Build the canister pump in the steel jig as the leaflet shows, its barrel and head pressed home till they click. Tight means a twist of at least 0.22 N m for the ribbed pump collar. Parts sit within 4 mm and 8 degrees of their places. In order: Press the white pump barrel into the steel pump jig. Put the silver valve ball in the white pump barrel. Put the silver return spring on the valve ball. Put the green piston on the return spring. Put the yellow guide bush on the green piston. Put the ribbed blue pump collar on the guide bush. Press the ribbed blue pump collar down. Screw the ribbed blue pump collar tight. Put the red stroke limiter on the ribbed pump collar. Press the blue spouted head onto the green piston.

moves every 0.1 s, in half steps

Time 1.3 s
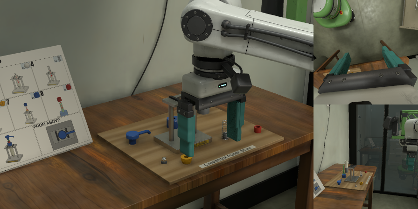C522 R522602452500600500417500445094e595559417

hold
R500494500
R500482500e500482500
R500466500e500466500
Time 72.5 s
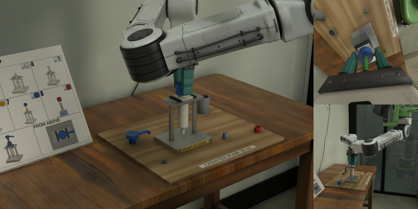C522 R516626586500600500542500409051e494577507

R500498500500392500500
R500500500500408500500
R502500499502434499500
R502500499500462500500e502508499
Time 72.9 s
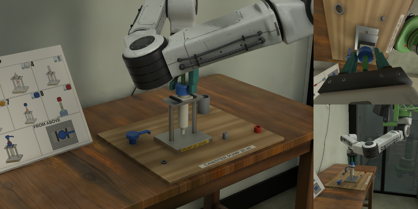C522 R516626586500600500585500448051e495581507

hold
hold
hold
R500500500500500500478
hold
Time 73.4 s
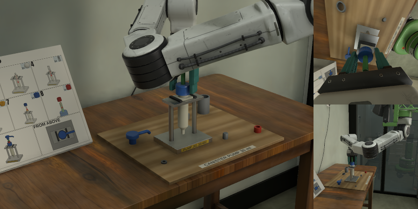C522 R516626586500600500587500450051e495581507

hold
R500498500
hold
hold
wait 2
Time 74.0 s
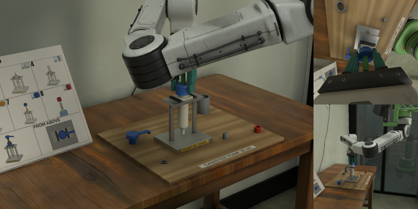C522 R516626586500600500587500450040e495581508

R500500500500544500500
R500502500500590500500e493478496
R500502500500610500500
R500504500500610500500e491470496
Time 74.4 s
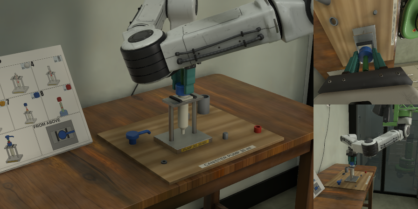C522 R516626586500600500551500414040e494577507

R502504499500610500500
R502504499500610500500
R502504499500612500500e493476498
R500504500500612500500
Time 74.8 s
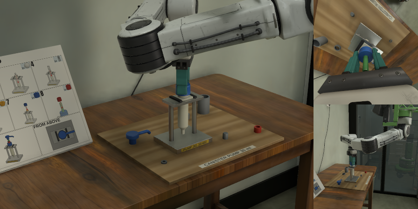C522 R516626586500600500473500404040e492571507

R500504500500610500500
R502504499500610500500e494476500
R502504499500610500500
R502504499500612500500
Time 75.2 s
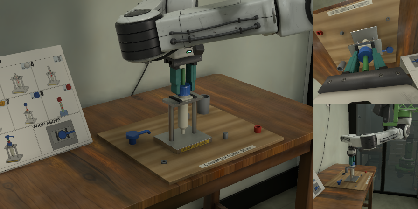C522 R516626586500600500412500452040e491566507

R502504499500612500500e498484501
R500504500500610500500
R500504500500610500500e497480503
R500504500500610500500
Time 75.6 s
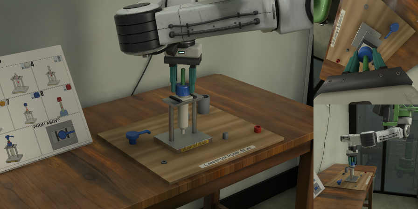C522 R516627586500600500405500531040e491562508

R502504499500610500500
R502504499500612500500e502510499
R500504500500612500500
R500504500500610500500
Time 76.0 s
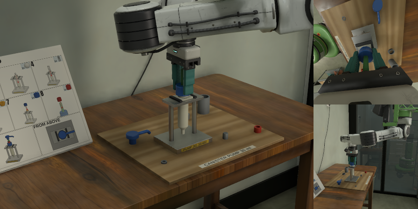C522 R516627586500600500457500590040e491562508

R500504500500610500500
R500504500500610500500
R500504500500610500500e501512498
R500504500500610500500
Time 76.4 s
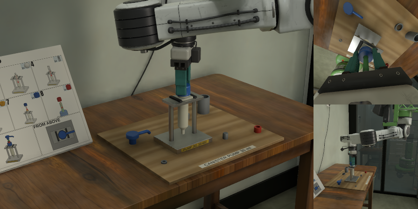C522 R516627586500600500535500594040e491562508

R500504500500612500500
R500504500500612500500
R500504500500610500500
R500504500500602500500e499504498
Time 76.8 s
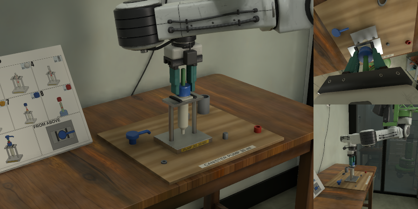C522 R516627586500600500592500539040e490561508

R500504500500566500500
R500504500500526500500
hold
hold
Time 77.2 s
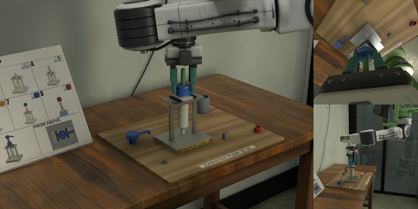C522 R516627586500600500599500510040e490561508

R500504500500498500511
hold
hold
hold
R500498500500492500500
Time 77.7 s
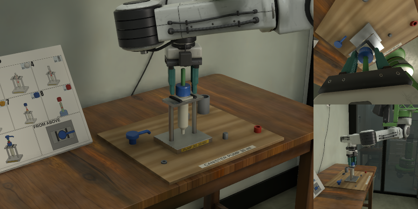C522 R516628586500600500599500511051e490562508

R500498500500456500500
R502496499500416500500
R502496499500396500500
R499496498500392500500
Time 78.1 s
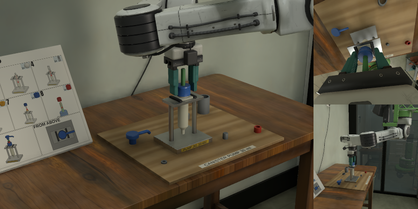C522 R516627586500600500582500557051e491564508

R500498500500392500500e503516497
R500500500500392500500
R500500500501394502500
R500500500500394500500e504518499
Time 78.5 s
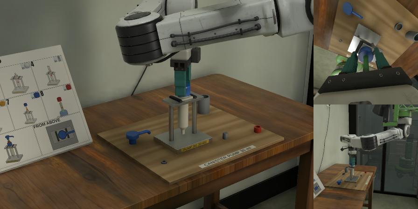C522 R516627586500600500517500599051e492569507

R500498500500392500500
R500500500500392500500
R502500499498392501500
R502500499500392500500e507522502
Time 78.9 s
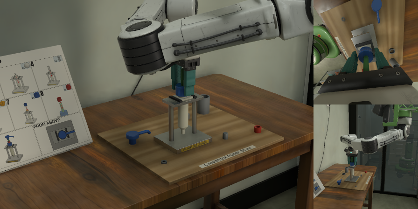C522 R516627586500600500442500582051e493574507

R500500500500392500500
R500500500500392500500
R500498500500392500500e505516503
R500500500500394500500e498494501
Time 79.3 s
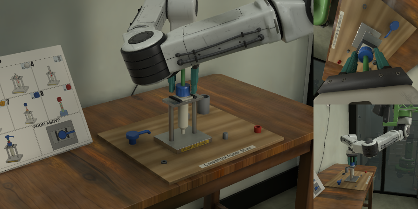C522 R516627586500600500401500516051e494578507

R500498500500394500500
R500500500500392500500e502506501
R502500499499392498500e498492501
R500498500500392500500
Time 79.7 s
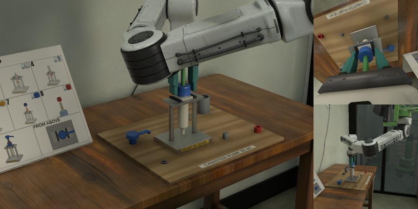C522 R516627586500600500419500442051e494577507

R500500500500392500500e502508501
R502500499500392500500e498496501
R500498500500392500500e498496501
R500498500500392500500e502506499
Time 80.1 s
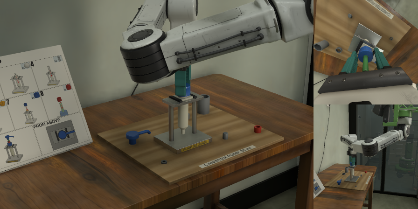C522 R516627586500600500484500401051e494578507

R502500499500392500500e499500498
R500500500500392500500e499500498
R500500500500392500500
R500500500502398499500e510528499
